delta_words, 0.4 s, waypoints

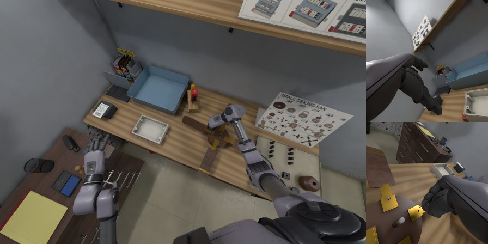R 201 793 296, 1 100 -4, -99 0 -15, 0, tips 15 43 122, 21 50 124, 5 50 124, -12 43 56, -28 40 51. L -355 587 128, -10 71 70, 10 71 -70, 96, tips 15 12 123, 26 -105 124, 5 -106 125, -16 -106 122, -40 -102 103. Base. Head -18 66. Camera 915, 0 91 41, 100 0 0

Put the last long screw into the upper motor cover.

R right 6 down 6 away 6t500502500i500498499m500499500r500500500l500500500 L right 0t500500500i500500500m500500500 B500500500 E501500
